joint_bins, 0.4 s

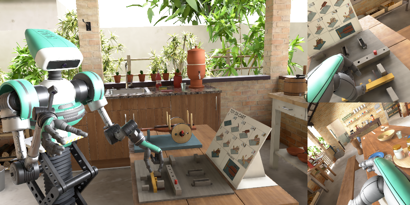R joints 16 7 9 137 -12 -75 86, 523 -327 351, 91 23 -34, 27 -96 8, 96, tips 15 -12 123, 21 106 124, 4 106 125, -13 107 122, -28 104 102. L joints 23 12 -31 107 -11 -91 74, 523 108 73, 17 -21 -96, -77 -64 0, 11, tips 15 -29 124, 15 -67 125, 6 -43 74, -10 -40 65, -21 -39 59. Torso joints 286. Base. Camera 1150 -837 603, -54 82 -19, 84 54 -4

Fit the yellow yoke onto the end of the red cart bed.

127 128 128 128 128 129 128 255 128 128 128 128 128 128 128 128 128 128 128 128 128 128 128 151 129 103 105 134 108 134 34 128 130 129 128 128 128 128 128 129 128 128 128 128 128 129 129 128 128 128
